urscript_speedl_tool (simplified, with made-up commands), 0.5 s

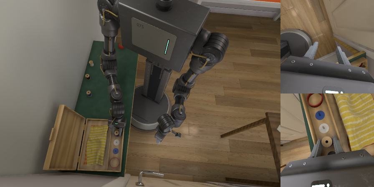R -124 1111 218, -8 84 -54, -99 0 14, 36. L 165 1047 176, 1 98 -22, -63 -16 -76, 60. Base. Camera 1155, 3 91 42, 100 -3 0

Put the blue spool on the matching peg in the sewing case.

right: speedl(in_tool([0.029, 0.005, -0.050, 0.00, 0.00, 0.01]), a=5)
right: rq_move(144)
left: speedl(in_tool([0.000, 0.000, 0.000, 0.00, 0.00, 0.00]), a=5)
left: rq_move(117)
set_base([0.000, 0.000, 0.000])
